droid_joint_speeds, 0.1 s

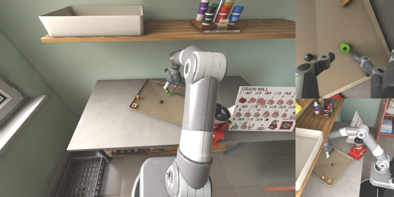R joints 8 34 4 83 -25 73 38, 678 -74 897, 1 -3 -100, 48 -88 3, 47, tips 0 -38 176, 30 120 161, 0 31 178, -30 125 157. Torso joints 635. Base. Camera 20 153 1504, 68 -3 -73, -4 -100 0

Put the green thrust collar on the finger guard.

[-0.03, 0.03, 0.00, -0.02, 0.00, 0.00, 0.03, 0.75, 0.000, 0.008, 0.010, 0.000, 0.010, -0.020, 0.000, 0.100, 0.030, 0.000, 0.010, -0.020, 0.000, 0.000, 0.000, 0.00]
